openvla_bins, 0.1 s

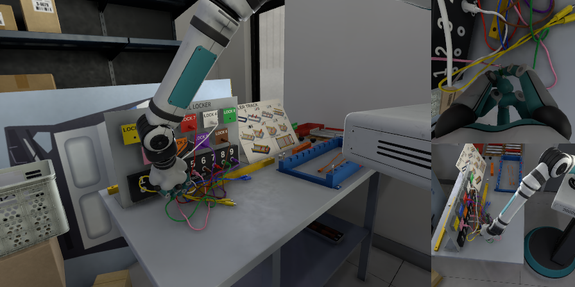R -121 149 670, 5 70 71, 5 71 -70, 24, tips 0 17 121, 10 0 145, -15 -20 75, 12 -15 97, -12 -6 146. Base. Camera 386, -7 -96 -27

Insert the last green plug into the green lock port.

127 133 134 127 145 133 51 128 128 128 128 128 128 128 128 128 128 128 128 128 128 128 128 128 128
